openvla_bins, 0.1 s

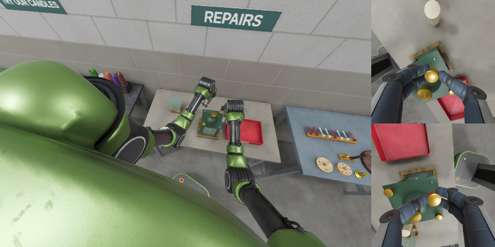R 261 -23 853, -2 53 84, -25 82 -52, 14, tips 0 -17 145, 12 14 146, -12 15 146. L 158 -148 922, -5 52 85, 69 -60 41, 14, tips 0 16 144, 12 -14 145, -12 -16 146. Base. Camera 1018, 0 -48 -88

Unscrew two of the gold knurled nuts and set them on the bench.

129 129 128 128 128 128 0 128 128 128 128 128 128 128 128 128 129 129 127 128 128 128 0 128 128 128 128 128 128 128 128 128 129 131 131
